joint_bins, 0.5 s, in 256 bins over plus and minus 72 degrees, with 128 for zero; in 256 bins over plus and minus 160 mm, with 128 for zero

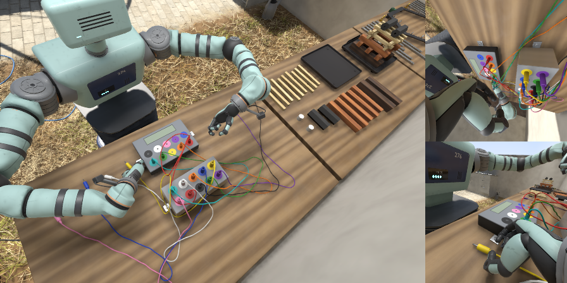R joints 98 68 -87 99 -59 85 109, 429 -142 840, -59 -4 -81, -7 100 0, 11, tips 14 23 90, 14 56 92, 5 36 62. L joints 91 70 -52 89 -61 82 -26, 590 110 1031, 41 -91 -9, 68 24 69, 11, tips 14 -23 90, 14 -56 91, 6 -37 62. Torso joints 120. Base. Camera 758 -167 1584, -25 41 -88, 68 72 14

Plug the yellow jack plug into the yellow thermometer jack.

126 130 128 132 128 124 129 33 128 128 128 128 128 128 128 128 128 128 128 128 128 128 128 128 33 128 128 128 128 128 128 128 128 128 128 128 128 128
